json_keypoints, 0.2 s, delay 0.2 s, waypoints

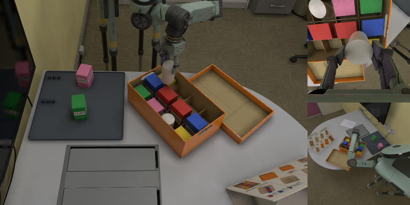R 626 -31 247, 0 -1 -100, -98 -21 0, 58. Base. Camera 1389 -469 1098, -55 28 -79, 37 93 6
{"arm": {"points": [626.4, -29.7, 367.2, 664.4, -22.6, 247.2, 588.5, -39.0, 247.3]}, "base": [0.0, 0.0, 0.000]}

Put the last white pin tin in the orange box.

{"arm": {"points": [651.8, 27.4, 367.7, 687.5, 38.3, 247.8, 616.9, 16.3, 247.6]}, "base": [-0.1, -0.4, 0.000]}
